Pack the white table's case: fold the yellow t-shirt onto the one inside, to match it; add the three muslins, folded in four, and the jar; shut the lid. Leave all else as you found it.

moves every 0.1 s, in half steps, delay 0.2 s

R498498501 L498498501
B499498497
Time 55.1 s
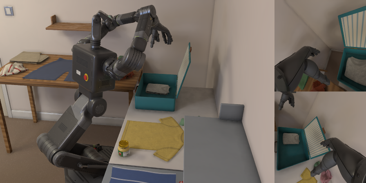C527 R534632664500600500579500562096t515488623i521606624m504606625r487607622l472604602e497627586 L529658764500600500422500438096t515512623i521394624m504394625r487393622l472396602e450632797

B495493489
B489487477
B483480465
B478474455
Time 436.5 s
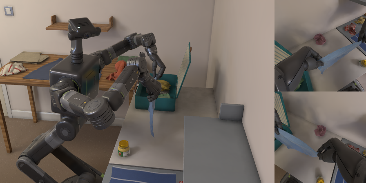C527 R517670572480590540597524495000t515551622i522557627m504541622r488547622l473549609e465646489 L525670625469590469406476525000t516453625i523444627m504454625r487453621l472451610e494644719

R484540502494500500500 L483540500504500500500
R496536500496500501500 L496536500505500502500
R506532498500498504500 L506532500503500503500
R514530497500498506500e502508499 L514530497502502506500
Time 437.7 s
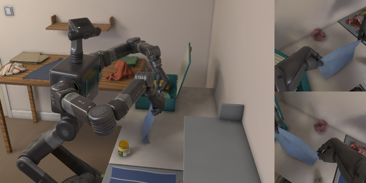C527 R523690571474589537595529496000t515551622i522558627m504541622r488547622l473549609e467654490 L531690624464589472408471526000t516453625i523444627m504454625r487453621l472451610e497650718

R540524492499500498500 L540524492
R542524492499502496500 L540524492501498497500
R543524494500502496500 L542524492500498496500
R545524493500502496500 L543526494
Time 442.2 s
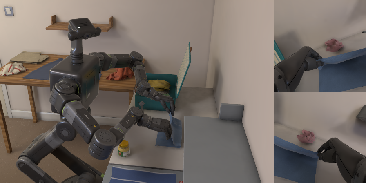C527 R541725569544587522589462474000t515551622i522557627m504540622r488547622l473549609e465686494 L550725622535587465407538502000t516453625i523444627m504454625r487453621l472451610e497676715

R473524502 L473524502
R477522503 L477522503
R481520501499500498500e494510500 L481520501499500498500
R482520503 L482518503
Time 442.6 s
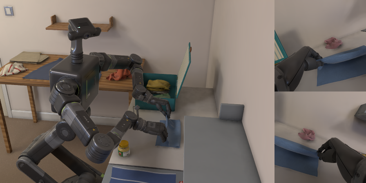C527 R536730570547586521587459473000t515551622i522557627m504540622r488547622l473549609e462691494 L545731623538586466409541501000t516453625i523444627m504454625r487453621l472451610e495680716

R484518502 L484518502
R484518502 L486516502
R486516502 L487516501
L489510500
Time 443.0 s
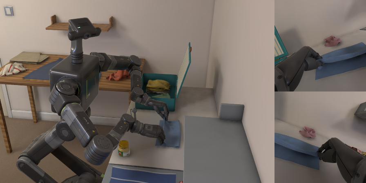C527 R533734571547586520587458473000t515551622i522557627m504540622r488547622l473549609e460693494 L542734623539586465409541501000t516453625i523444627m504454625r487453621l472451610e494683716

R496502500
hold
L500498500
hold
hold
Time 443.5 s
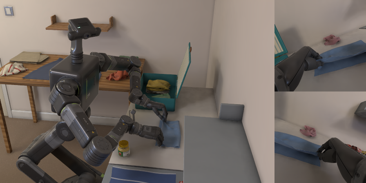C527 R531736571547586520587458473000t515551622i522557627m504540622r488547622l473549609e459694494 L541737623538586465409541501000t516453625i523444627m504454625r487453621l472451610e493684716

R496500500 L496498501
R494500500
R492500501 L495500504
R494498500
R496498500
hold
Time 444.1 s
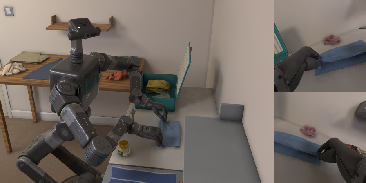C527 R531737571547586520587458473000t515551622i522557627m504540622r488547622l473549609e459695494 L540737624538586465409541501000t516453625i523444627m504454625r487453621l472451610e493684716

hold
R496498500t505531480i497474488 L496496500t505460477
R491496499t503519489i498482493m500502500r499505500l499505501 L492496501t503473486i497517492m501503497r500495501l499496500
R487496501t501495499i499499498m499516503r499512501l497512501 L487496501t500498496i498501497m500491500r500489501l499489501
R487496499t500476502i499511499m499524504r500519500l499516501 L487498501t500513500i499490499m499483501r500480501l499483501
